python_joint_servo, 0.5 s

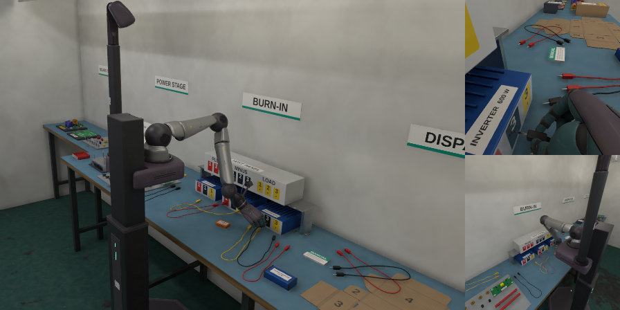R joints 0 86 -31 104 19 -36 94, 465 -297 36, 56 -4 -83, -8 -100 0, 1, tips 15 35 124, 16 57 125, 7 45 63, -10 43 56, -22 42 51. Torso joints 856. Base. Camera -786 -1359 887, 66 69 -29, 73 -68 5
arm.servo_j([-0.004, 1.500, -0.542, 1.818, 0.324, -0.630, 1.641])
arm.gripper.move(0.001)
arm.move_thumb(0.015, 0.035, 0.124)
arm.move_index(0.016, 0.057, 0.125)
arm.move_middle(0.007, 0.045, 0.063)
arm.move_ring(-0.010, 0.043, 0.056)
arm.move_little(-0.022, 0.042, 0.051)
torso.move(0.856)
base.move(0.000, 0.000, 0.000)

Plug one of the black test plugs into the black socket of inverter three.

arm.servo_j([-0.008, 1.497, -0.546, 1.789, 0.335, -0.599, 1.630])
arm.gripper.move(0.000)
arm.move_thumb(0.017, 0.051, 0.118)
arm.move_index(0.019, 0.040, 0.119)
arm.move_ring(-0.011, 0.043, 0.056)
arm.move_little(-0.022, 0.042, 0.050)
